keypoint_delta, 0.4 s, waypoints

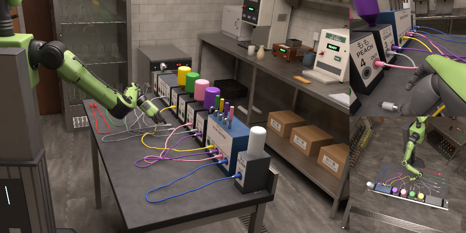R -33 776 1599, 58 79 20, 39 -5 -92, 17, tips 15 24 124, 15 69 125, 6 43 74, -10 40 66. Base. Camera 845, 2 42 91, 100 -4 0

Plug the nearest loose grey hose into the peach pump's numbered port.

R498506502499505492494505499t500500500i500500500m500500501r500500500 B500500500
